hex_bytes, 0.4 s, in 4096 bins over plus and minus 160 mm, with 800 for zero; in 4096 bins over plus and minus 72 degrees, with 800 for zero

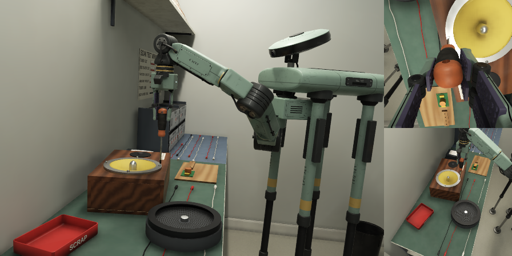R -96 138 1155, 0 100 0, -98 0 22, 31. Base. Camera 462, 1 15 99, 100 -7 0

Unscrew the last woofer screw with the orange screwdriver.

80E811801800805D72FFF800800800
